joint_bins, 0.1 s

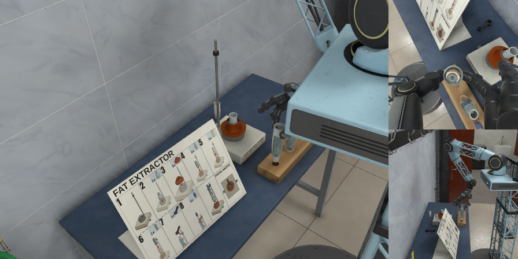R joints 35 74 -21 135 107 60 -124, 322 -165 207, 37 44 -81, 76 -64 0, 31, tips 0 -28 175, 30 98 175, 0 25 177, -30 98 175. Torso joints 835. Camera -6 755 1033, 46 -61 -65, -83 -55 -7

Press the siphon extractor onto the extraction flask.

128 128 128 128 128 128 128 26 128 128 128 128 128 128 128 128 128 128 128 128 128
